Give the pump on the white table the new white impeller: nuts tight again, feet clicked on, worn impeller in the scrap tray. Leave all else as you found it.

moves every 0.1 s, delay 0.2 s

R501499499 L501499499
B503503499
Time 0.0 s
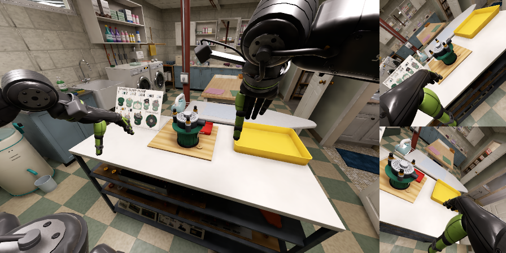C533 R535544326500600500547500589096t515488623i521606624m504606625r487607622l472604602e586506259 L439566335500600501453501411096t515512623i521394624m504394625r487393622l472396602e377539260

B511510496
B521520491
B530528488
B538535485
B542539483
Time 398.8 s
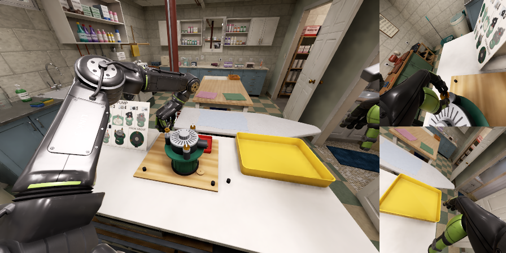C533 R618553325500600500550500587096t515488623i521606624m504606625r487607622l472604602e621528233 L475580373500600500593500538017t515469624i524439625m506435625r490457556l478458551e448518328

L500504498
L499501498500507500500
L499500498500516500500t500485495
L499501498500532500500t500483495i498505498m500509497e489490493
L499501498499547500500t500481493i498507497m499510496e475494493
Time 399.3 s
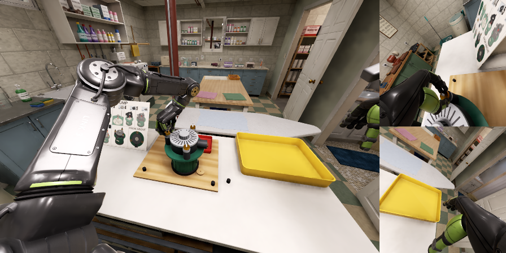C533 R618553325500600500550500587096t515488623i521606624m504606625r487607622l472604602e621528233 L475584373500600500594500534017t515469624i524439625m506436625r490457556l478458551e447519329

L499502498499553500500t500480493m499511496e462505495
L499502498499555499500e454514495
L499502498499555499500e450521494
L499502498500555500500e448529493
L499503498500555500500e448537490
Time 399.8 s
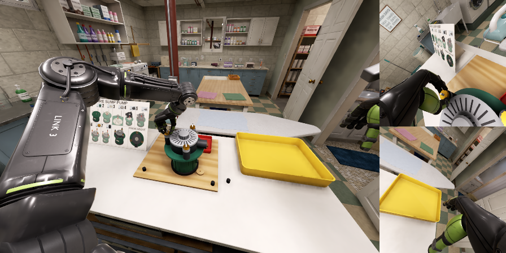C533 R618553325500600500550500587096t515488623i521606624m504606625r487607622l472604602e621528233 L475584373500600500588499453016t516468624i523439625m506436625r490457556l478458551e431519326

L499503499500555499500
L499503499499555499500
L499503499500554500500
L500503500500551499500
L500503500500548499500
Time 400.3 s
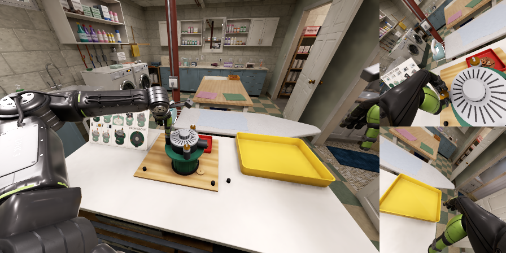C533 R618552326500600500550500587096t515488623i521606624m504606625r487607622l472604602e621528234 L476583373500600499505499400016t516468624i523439624m505436625r490457556l478458551e405535319

L500503500500545499500t498480493
L500503501500544499500e496505497
L500502501500544499500
L500502501500545499500i500505499m501508497e509507511
L500502502500545499500e515510517
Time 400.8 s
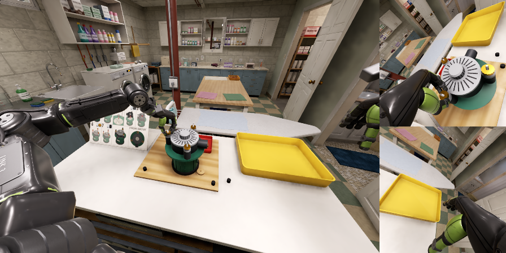C533 R618553326500600500550500587096t515488623i521606624m504606625r487607622l472604602e621529234 L476584373500600500425499434016t515469624i523440624m505437624r490457556l478458551e397544313

L500502502500548500500
L501502502500552500500t498481494m499507498
L501501502500543499500t499491498i499502499m499504499
L502501501500528499500t500501500i499500500m499500500
L502502501500510500500t499503500i500498500m500498500
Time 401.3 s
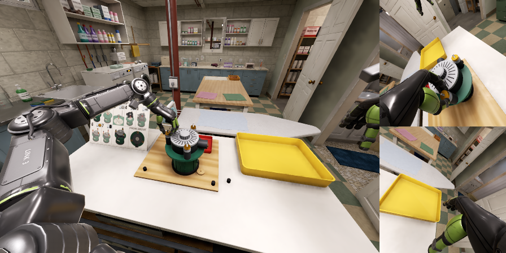C533 R618553326500600500550500587096t515488623i521606624m504606625r487607622l472604602e622529234 L475584373499600500400499506016t515469624i524440625m507437624r490457556l478458551e407546323

L501501500500493500500t498504500i500496500m501495500
L500500499500474500500t498505499i500493500m501494500r500501502l500501501
L500499498501457500500i500492500m500495500r500502506l500502505
L499498497501451500500t499503500m500497501r500501504l500502504
L500498497500453500500t500501501i500495501r500503504l500500504
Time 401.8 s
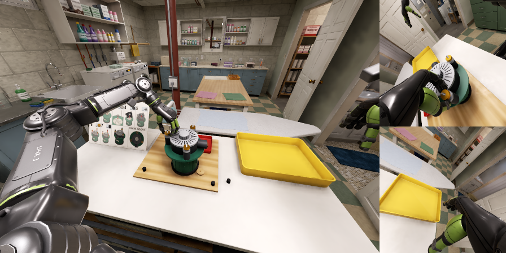C533 R618553326500600499550501587096t515488623i521606624m504606625r487607622l472604602e621528233 L475585373500600500404500529025t516475625i524436625m507434624r490457556l478458551e407547323

L501499498500454499500i500498501r500502504l501501504e485499485
L502499499500455500500t500499500i500500501l501501504
L501499499500455500500i500501500
L500500499500454500500r500499501
L500500499500453500500i500501500r500499501l500500501
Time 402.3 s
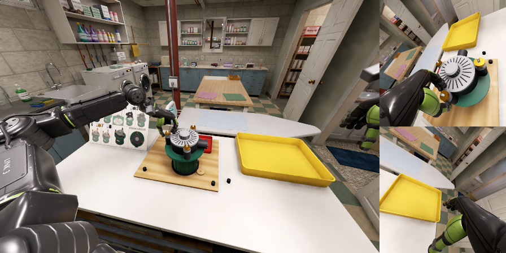C533 R618553326500600500550500587096t515488623i521606624m504606625r487607622l472604602e621529233 L475584373500600500422500438034t515478625i524428626m507430625r490461564l479461558e396548313

L500499499500451501500r500499501
L500499499500448501500r500500501e529478521
L500498500501446501500r500500501
L500497500501445502500
L500498499500445501500
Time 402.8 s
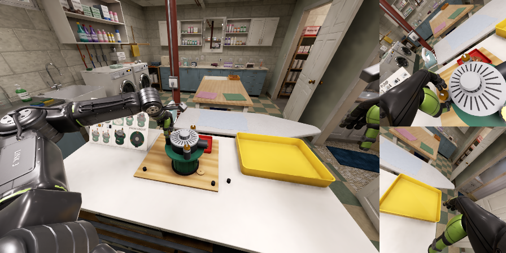C533 R618553326500600500550500587096t515488623i521606624m504606625r487607622l472604602e621529233 L476585373501600499502499400032t515477624i524429626m507430625r490460565l478461560e403542319

L500498498500445501500e548477518
L500499498499445501500e550468511
L499497499500445501500e548474508
L499497499500446501500e543485507
L499497499500446500500t500499500i500502500m500501500e538492506
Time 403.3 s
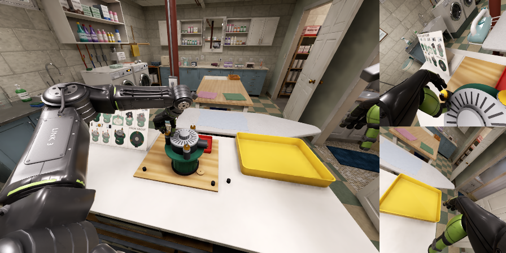C533 R618553326500600500550500587096t515488623i521606624m504606625r487607622l472604602e621528233 L475585373501600500581500442032t515477624i524430626m507430625r490460566l478461560e427530329

L500498498501455500500t500488500i500512500m500512500e529496504
L500500497501471500500e518498502
L499500496500490500500t500497499i499503499m499502499
L499500497499506500500t501492497i499503498m499503497r500500498l500500499
L499500498499525500500t502483494i498507497m499506496r500500497l501500497e493494496
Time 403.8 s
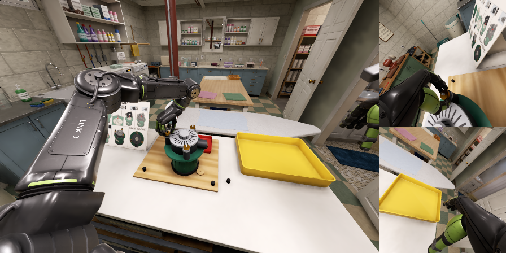C533 R618553325500600500550500587096t515488623i521606624m504606625r487607622l472604602e621528233 L475585372500600500594500534019t515471625i524437626m507436626r490460566l478461560e443525331

L499500498500543499500t501479493i498510497m500508497r500500497
L499500498500552499500r500500497l501499497
L499500498499554500500i499511497m500508497r500500497l501499497e468496489
L500500499499555500500t500481494r500500497
L501501499500555500500r500500497l500500498e456514489
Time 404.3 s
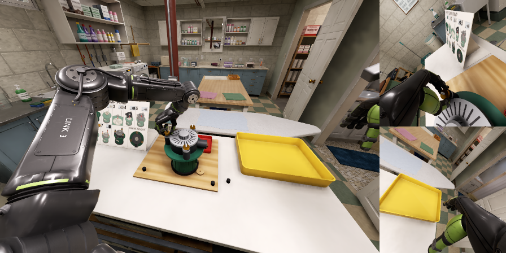C533 R618553325500600500550500587096t515488623i521606624m504606625r487607622l472604602e621528233 L475585372501600500598499480017t516470624i523436625m506438624r490460563l479461557e435522328

L502501498500554499500r500499497l500500498e450530490
L502501498499554499500
L502501498499555499500r500499498l500499498
L503501498500555499500
L503501497500552499500
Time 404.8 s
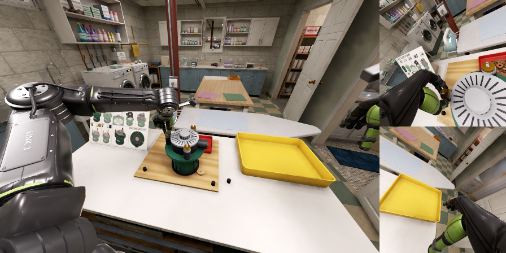C533 R618553326500600500550500587096t515488623i521606624m504606625r487607622l472604602e622529233 L475585372500600500534500406016t515468623i525436626m506437624r490459558l479460553e411531321

L503501497500549499500r499499499l500499499
L503502497499546499500
L503501497499545499500e494507495
L504501496499544499500t503482494r500498499
L503501496499544499500
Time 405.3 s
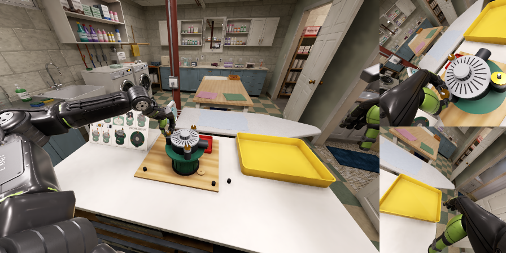C533 R619553326500600500550500587096t515488623i521606624m504606625r487607622l472604602e622529233 L475584373499600501450500414016t514469624i524437626m506438624r490459557l478459551e397544312

L503501496499545499500e513507515
L502501496499547500500e521508522
L502500496498551500500t505480494i498509497e529502526
L502500496498548500500t503488497i499505499m500504499
L502500496499534500500t500498500i500501500m500501500
